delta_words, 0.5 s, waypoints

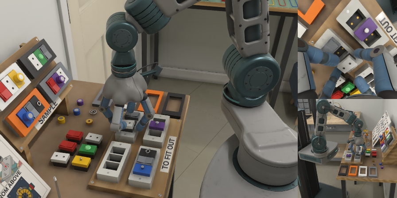R -56 544 649, 1 100 0, -24 0 -97, 48, tips 0 -33 129, 33 0 158, 0 34 127, -32 0 158. Base. Camera 1453, 0 58 81, 100 0 0

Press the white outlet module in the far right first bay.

R left 7 up 20 away 1 tipaway 0 open 1t500500500i500500500m500499500r500500499 B500500500
